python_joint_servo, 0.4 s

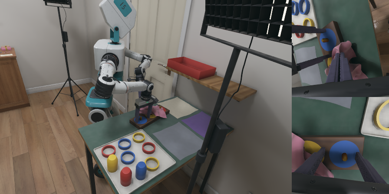R joints 99 93 -117 132 -98 76 100, 276 -353 43, -4 7 -100, -86 -51 0, 89. L joints 74 -8 -95 102 57 -61 -42, 277 -250 81, 8 -56 -83, -37 75 -54, 2. Torso joints 334. Base. Camera 148 -1281 723, 13 87 -48, 99 -10 8
right.servo_j([1.726, 1.616, -2.039, 2.312, -1.708, 1.331, 1.738])
right.gripper.move(0.089)
left.servo_j([1.297, -0.136, -1.651, 1.780, 0.988, -1.068, -0.734])
left.gripper.move(0.002)
torso.move(0.334)
base.move(0.000, 0.000, 0.000)

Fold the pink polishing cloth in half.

right.servo_j([1.698, 1.617, -2.074, 2.285, -1.728, 1.276, 1.713])
right.gripper.move(0.090)
left.servo_j([1.291, -0.157, -1.646, 1.778, 1.009, -1.058, -0.739])
left.gripper.move(0.001)
torso.move(0.333)
